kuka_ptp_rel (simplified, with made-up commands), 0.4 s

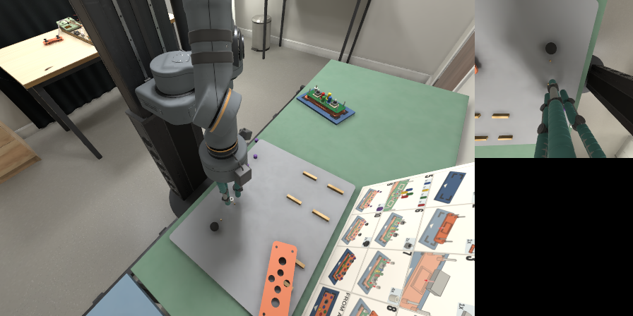R joints -37 88 31 118 -9 36 -18, 391 -162 49, 0 0 -100, -67 -74 0, 26. Torso joints 720. Base. Camera 605 -362 572, -41 47 -78, 79 61 -5

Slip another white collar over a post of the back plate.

PTP_REL {A1 -0.18, A2 0.15, A3 1.45, A4 0.02, A5 0.42, A6 -1.70, A7 0.53}
